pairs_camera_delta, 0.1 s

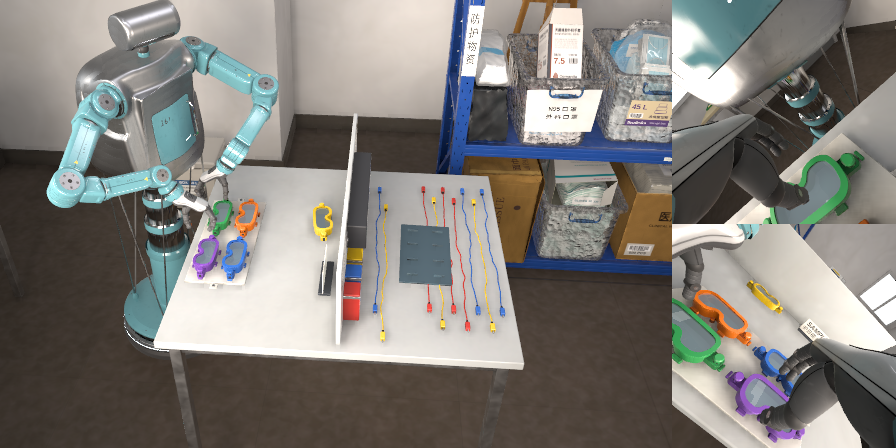R -448 4 2261, 0 80 60, 100 5 -5, 55, tips 15 12 125, 21 82 125, 4 82 125. L -431 -99 2445, 3 80 59, 100 2 -8, 60, tips 15 -9 125, 21 -85 126, 4 -85 125. Base. Camera 1483, 1 -80 -60

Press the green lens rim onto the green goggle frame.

R: position x=+0 y=-14 z=-11 rotation rx=+0.0 ry=-0.1 rz=+0.0 grip=+15 thumb thumb_x=+0 thumb_y=-8 thumb_z=+0 index index_x=+0 index_y=+7 index_z=+0 middle middle_x=+0 middle_y=+7 middle_z=+0 | L: position x=+23 y=-38 z=-1 rotation rx=+0.2 ry=-0.8 rz=+1.1 grip=+9 thumb thumb_x=+0 thumb_y=+5 thumb_z=+0 index index_x=+0 index_y=-4 index_z=+0 middle middle_x=+0 middle_y=-4 middle_z=+0 | base forward=+0 left=+0 turn_left=+0.0
